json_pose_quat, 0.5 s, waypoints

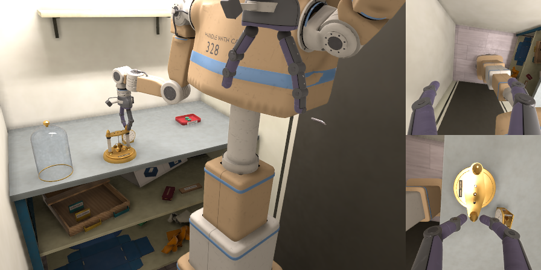R 134 -581 941, 0 1 -100, -3 -100 -1, 23, tips 0 -20 146, 0 19 146. L 332 308 1368, 0 0 -100, 0 -100 0, 126, tips 0 75 146, 0 -74 147. Base. Camera 705 601 1507, -60 -68 -43, -76 65 4
{"right": {"position": [0.134, -0.581, 0.941], "rotation": [0.003, -1.000, 0.016, 0.000], "gripper": 0.023, "thumb": [0.000, -0.020, 0.146], "index": [0.000, 0.019, 0.146]}, "left": {"position": [0.332, 0.308, 1.368], "rotation": [0.000, -1.000, 0.000, 0.001], "gripper": 0.126, "thumb": [0.000, 0.075, 0.146], "index": [0.000, -0.074, 0.147]}, "base": [0.000, 0.000, 0.000]}

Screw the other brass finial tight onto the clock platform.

{"right": {"rotation": [0.000, -0.871, -0.491, -0.001], "gripper": 0.022, "thumb": [0.000, -0.019, 0.146]}, "base": [0.000, 0.000, 0.001]}
